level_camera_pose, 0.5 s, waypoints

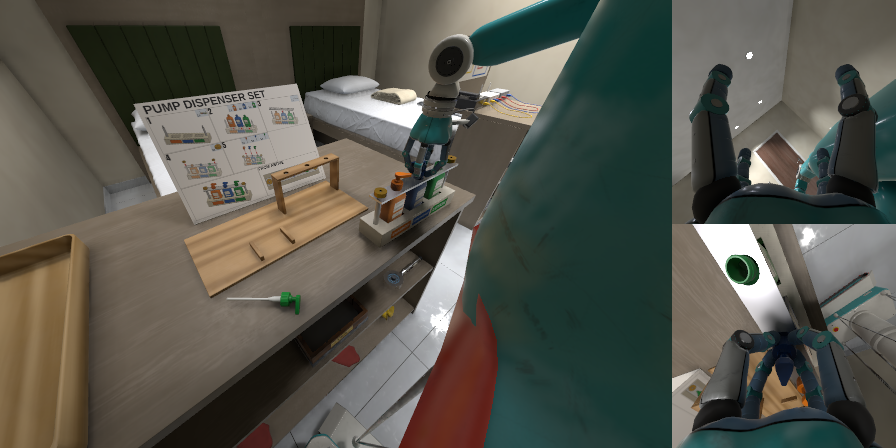R 201 256 483, 0 100 1, -54 1 -84, 20, tips 0 -15 123, 15 0 122, 0 18 123, -18 0 123. L -185 -281 -72, 81 -57 -12, -3 17 -98, 126, tips 0 73 123, 73 0 123, 0 -73 123, -73 0 123. Base. Head -52 41. Camera 1179, 0 66 75, 100 0 0
R550564371500600501446501416020t500500500i500500500m500500500r500500500 L454430232581443488497517402126t500500500i500500500m500500500r500500500 B500500500 E500500

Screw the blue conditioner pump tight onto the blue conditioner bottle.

R550564371501600501402501482005t500516491i477500486m500474484r525500485 E501500
